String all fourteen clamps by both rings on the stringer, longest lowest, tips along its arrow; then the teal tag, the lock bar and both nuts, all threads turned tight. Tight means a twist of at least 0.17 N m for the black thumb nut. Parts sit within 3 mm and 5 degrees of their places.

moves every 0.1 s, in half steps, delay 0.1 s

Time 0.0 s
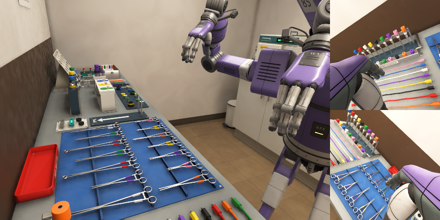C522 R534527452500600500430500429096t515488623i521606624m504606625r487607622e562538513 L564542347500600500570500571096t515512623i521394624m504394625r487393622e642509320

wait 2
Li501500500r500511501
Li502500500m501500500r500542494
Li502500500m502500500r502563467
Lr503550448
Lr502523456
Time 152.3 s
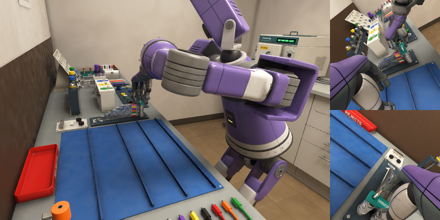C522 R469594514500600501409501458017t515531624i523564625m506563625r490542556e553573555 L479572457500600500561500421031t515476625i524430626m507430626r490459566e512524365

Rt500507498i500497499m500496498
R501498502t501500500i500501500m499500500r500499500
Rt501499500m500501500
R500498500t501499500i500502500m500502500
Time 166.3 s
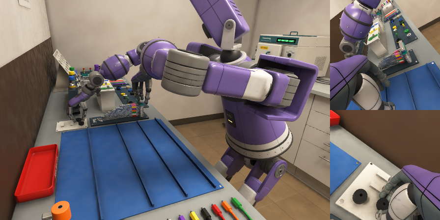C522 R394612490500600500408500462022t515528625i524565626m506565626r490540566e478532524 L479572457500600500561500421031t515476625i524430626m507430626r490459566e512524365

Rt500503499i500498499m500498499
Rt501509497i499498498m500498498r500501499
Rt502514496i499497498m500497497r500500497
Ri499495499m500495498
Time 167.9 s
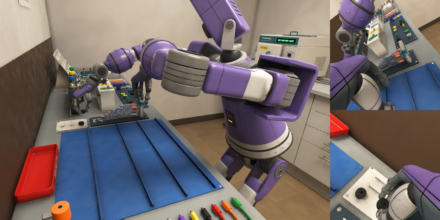C522 R402600493500600500412500452018t515530624i524563625m506563625r490542556e487528534 L479572457500600500561500421031t515476625i524430626m507430626r490459566e512524365

R597462541499460498500
R596462539499460498500
R594462539499462498500
R595464541499462498500
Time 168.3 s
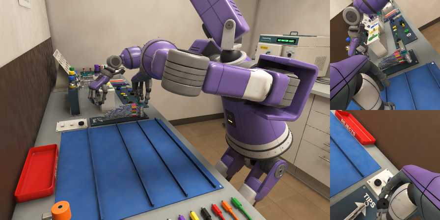C522 R421592501499600500429499430018t515530624i524563625m506563625r490543556e504536550 L479572457500600500561500421031t515476625i524430626m507430626r490459566e512524365

R595464541499460498500
R595464541501462497500
R597468543501466497500e559554515
R599476542501472497500
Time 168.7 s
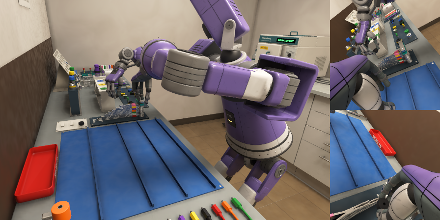C522 R441584510499600500450499413018t515530624i524563625m506563625r490543556e518550557 L479572457500600500561500421031t515476625i524430626m507430626r490459566e512524365

R602488543501482497500
R595498541499490498500
R571516532
R544526520
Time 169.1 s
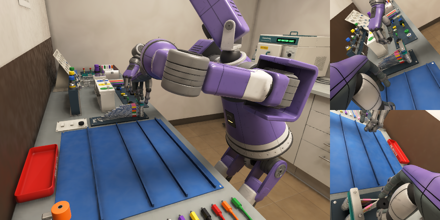C522 R461581518499600500463499407018t515530624i524563625m506563625r490543556e532562558 L479572457500600500561500421031t515476625i524430626m507430626r490459566e512524365

R519520509
R507508502501500497500
R500502500
hold
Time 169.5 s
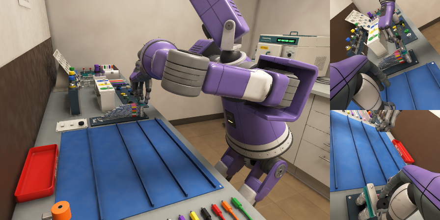C522 R467584521500600500463500407018t515530624i524563625m506563625r490543556e538566557 L479572457500600500561500421031t515476625i524430626m507430626r490459566e512524365

hold
R500506500
R500510500
R501514502
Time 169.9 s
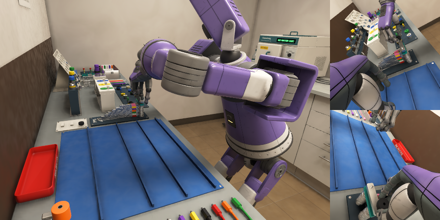C522 R467585521500600500463500407018t515530624i524563625m506563625r490543556e538566557 L479572457500600500561500421031t515476625i524430626m507430626r490459566e512524365

R500512500500506500500
R500510500500540500500i499494498m500496499
R501506502500574500500e551518494
R501500502500594500500
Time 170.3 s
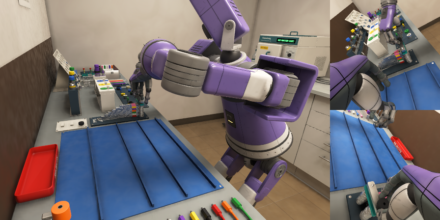C522 R467587521500600500454500411017t515530624i524563625m506563625r490543556e540568557 L479572457500600500561500421031t515476625i524430626m507430626r490459566e512524365

R501500502500592500500
R499500503500558500500
R498500501500522500500
hold
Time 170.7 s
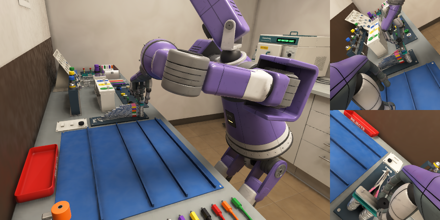C522 R467587521501600500413501451017t515531624i524563625m506563625r490543556e549571556 L479572457500600500561500421031t515476625i524430626m507430626r490459566e512524365

hold
R499500503500492500500t502508498i499495499m500496499
R499500503500482500500t501503500i500498500m500499500
R498500501501474502500t500499500i500501500m500501500
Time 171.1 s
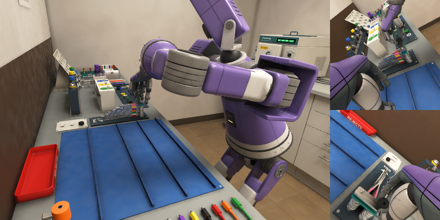C522 R467587521501600500413501451017t515531624i524563625m506563625r490543556e549571556 L479572457500600500561500421031t515476625i524430626m507430626r490459566e512524365

R498500501501472502500t499499500
R498500501500476500500t499498500i500502500m500502500
R502500499500482500500t499498500i500502500m500503500
R522500491500490500500t499496500i500505500m500506500r500499502
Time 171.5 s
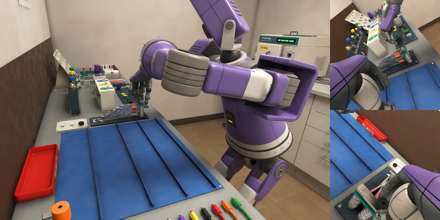C522 R466587521500600500423500436022t515528624i525565626m506564625r490543556e547570556 L479572457500600500561500421031t515476625i524430626m507430626r490459566e512524365

R538500486i499504500r500499505
R527500500t500497500r500497506
R502500520r500498506
R476502537m500495499r500499505
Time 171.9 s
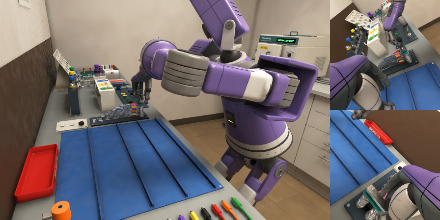C522 R471587519499600500426500432032t515524624i524570626m506574626r490541560e551572555 L479572457500600500561500421031t515476625i524430626m507430626r490459566e512524365

R461502544m499492498r500500504
R458502528m499490497
R463500508i498493499m500497499
R472498484i499495499m500501500
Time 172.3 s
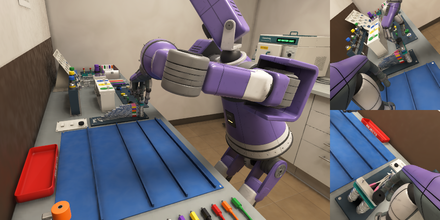C522 R465587526500600500426500432032t515524624i524573626m506569625r490540566e546570556 L479572457500600500561500421031t515476625i524430626m507430626r490459566e512524365

R484498469i500499500
R508500458
R528500456m500501501
R537500463
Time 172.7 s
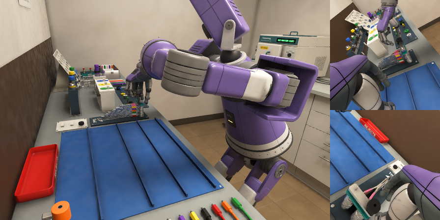C522 R462587520500600500426500432032t513523624i524569626m506570625r490540566e543568557 L479572457500600500561500421031t515476625i524430626m507430626r490459566e512524365

R536500476t508506500
R534500500t507508500
R530500522t502503500e534508495
R517500533t499500500
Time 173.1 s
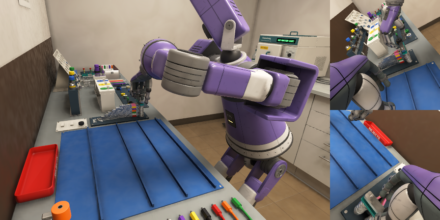C522 R469587516500600500426500432031t516524625i524570626m506570626r490540566e548571555 L479572457500600500561500421031t515476625i524430626m507430626r490459566e512524365

R498500534
R475502539m500497499
R459502544m499492498
R457502530m499490498
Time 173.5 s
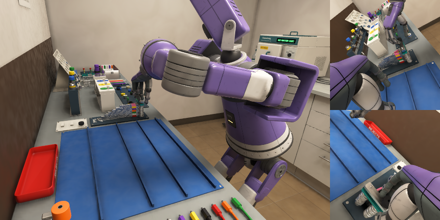C522 R470587522500600500427499432035t515524625i524571626m507577627r490540566e550571555 L479572457500600500561500421031t515476625i524430626m507430626r490459566e512524365

R464502505i498493499m500497499
R471500482i499495499m500501500
R484500469i500499500
R506500458
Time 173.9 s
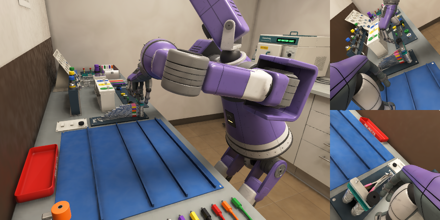C522 R462587525500600500426500432030t515524625i524569625m506569625r490540566e544568557 L479572458500600500561500421031t515476625i524430626m507430626r490459566e512524365

R528500456i500501500
R537500465
R538500475t508505500
R535498497t507508499
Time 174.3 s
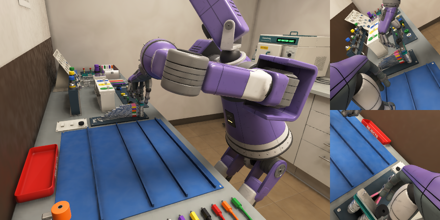C522 R466587517500600500426500432037t510517625i524570625m506570625r490540566e545569556 L479572458500600499561500421031t515476625i524430626m507430626r490459566e512524365

R529500520t502503499
R517500533
R498500534t499499500
R475500539
